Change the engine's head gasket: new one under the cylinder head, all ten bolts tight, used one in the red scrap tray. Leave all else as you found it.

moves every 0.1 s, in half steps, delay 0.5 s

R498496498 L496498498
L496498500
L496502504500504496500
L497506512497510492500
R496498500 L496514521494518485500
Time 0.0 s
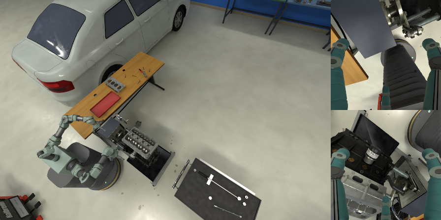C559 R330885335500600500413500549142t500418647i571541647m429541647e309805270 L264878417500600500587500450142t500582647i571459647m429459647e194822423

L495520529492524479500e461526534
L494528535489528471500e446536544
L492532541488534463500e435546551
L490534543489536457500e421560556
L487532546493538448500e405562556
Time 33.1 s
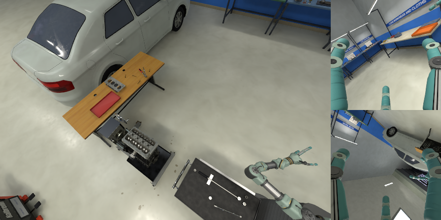C559 R846818270481518597402500480142t500418647i571541647m429541647e883810146 L769823318596491528528500404142t500582647i571459647m429459647e644817282

B555500500
B553500500
B551500501
B549500501
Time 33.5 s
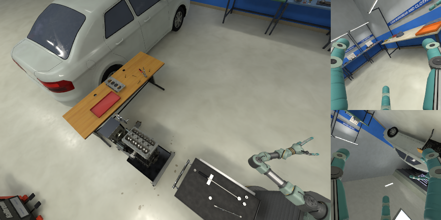C559 R859818290480517596402500480142t500418647i571541647m429541647e897810166 L782823338596491528528500404142t500582647i571459647m429459647e657817302

B548500501
B546500500
B544500501
B542500501
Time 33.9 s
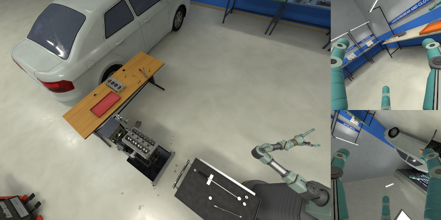C559 R872818311480518596402500480142t500418647i571541647m429541647e912810189 L795823358596491528528500404142t500582647i571459647m429459647e671817324

B539500501
B537500500
B535500500
B533500501
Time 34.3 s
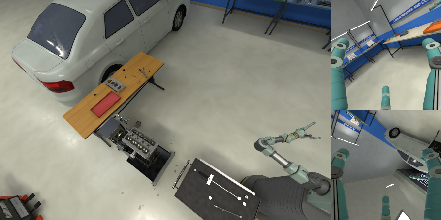C559 R882818326480518596402500480142t500418647i571541647m429541647e922810204 L805823374595491528529500404142t500582647i571459647m429459647e681817339

B530500501
B527500500
B525500500
B522500500
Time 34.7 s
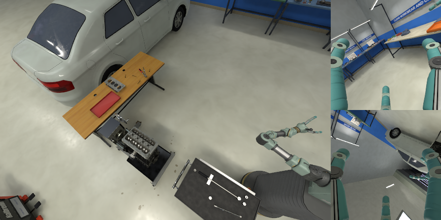C559 R889818337480517596402500480142t500418647i571541647m429541647e928810214 L812823385595491529529500404142t500582647i571459647m429459647e688817349

B519500501
B516500500
B514500500
B512500500
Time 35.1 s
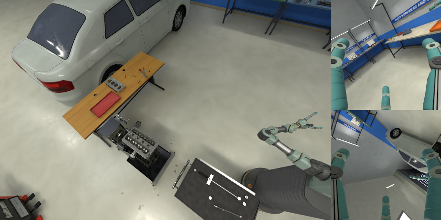C559 R896818349480518596402500479142t500418647i571541647m429541647e936810227 L819823396595491529529500404142t500582647i571459647m429459647e695817361

B509500500
B506500500
hold
B503500503
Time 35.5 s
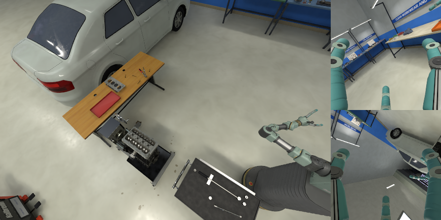C559 R899818354480517596402500479142t500418647i571541647m429541647e939810232 L823823401595491529529500404142t500582647i571459647m429459647e698817365

B506501508
B512502515
B518503523
B524504532
